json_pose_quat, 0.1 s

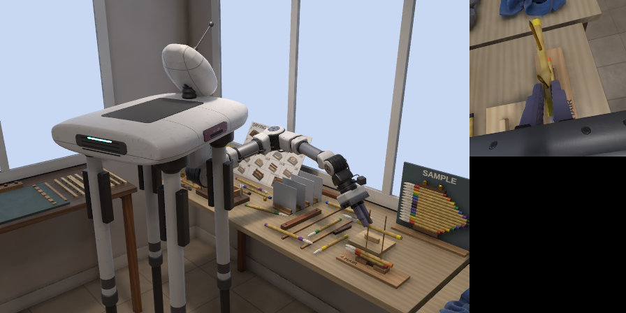R 325 -611 948, -22 -61 -76, -94 33 0, 13. Base. Camera -1072 -856 1665, 83 45 -33, 48 -88 -1
{"arm": {"position": [0.325, -0.611, 0.948], "rotation": [0.282, 0.542, -0.766, 0.200], "gripper": 0.013}, "base": [0.000, 0.000, 0.000]}

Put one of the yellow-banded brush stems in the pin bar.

{"arm": {"position": [0.325, -0.611, 0.904], "gripper": 0.000}}
